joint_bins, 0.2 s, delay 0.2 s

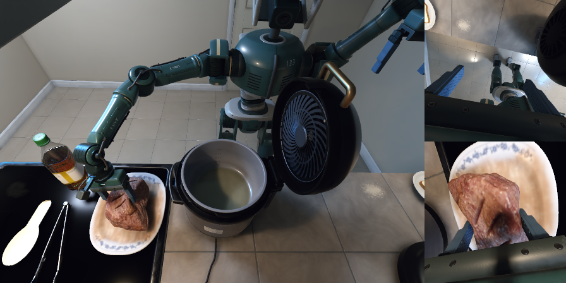R joints 99 58 -123 46 -53 68 -21, 547 -544 1011, 21 21 -95, 1 -98 -21, 79. L joints 164 27 -136 73 -33 110 -150, 388 228 1436, 0 0 -100, 0 -100 0, 110. Torso joints 481. Camera 855 -252 1684, -65 3 -76, 0 100 3

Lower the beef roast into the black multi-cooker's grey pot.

128 128 128 128 128 128 128 162 128 128 128 128 128 128 128 255 128
